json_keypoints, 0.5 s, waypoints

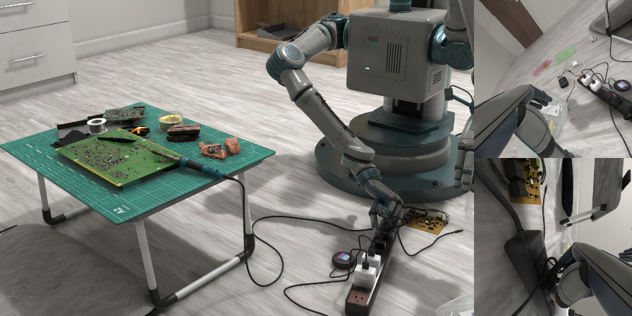R 473 210 49, 69 21 -69, -25 97 5, 1, tips 9 33 122, 15 66 123, 7 33 70, -8 28 63, -17 31 56. L 454 382 258, 0 0 -100, -98 -20 0, 93, tips 15 10 122, 21 -103 119, 4 -105 123, -13 -106 119, -28 -102 98. Camera 1581 749 821, -66 -62 -42, -67 74 -5
{"right": {"points": [389.9, 185.2, 131.5, 475.6, 200.3, 48.2, 470.4, 220.7, 49.2], "thumb": [9.3, 33.3, 121.7], "index": [15.2, 66.0, 122.7], "middle": [7.0, 32.9, 70.2], "ring": [-7.7, 28.5, 63.1], "little": [-17.0, 30.7, 55.8]}, "left": {"points": [453.5, 381.5, 378.0, 398.2, 370.4, 257.9, 509.1, 392.7, 258.0], "thumb": [15.0, 9.7, 122.0], "index": [21.3, -103.4, 119.1], "middle": [4.0, -104.9, 122.9], "ring": [-12.6, -105.6, 119.4], "little": [-28.3, -101.5, 98.4]}}

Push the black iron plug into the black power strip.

{"right": {"points": [390.1, 182.6, 129.4, 475.2, 197.1, 45.5, 470.2, 216.5, 46.2], "thumb": [19.6, 67.9, 103.9], "index": [22.6, 27.5, 106.8], "middle": [7.0, 32.9, 70.1], "ring": [-8.1, 28.8, 62.7], "little": [-16.1, 30.7, 56.7]}, "left": {"points": [453.9, 381.7, 377.0, 398.4, 370.5, 257.0, 509.3, 392.8, 257.0]}}
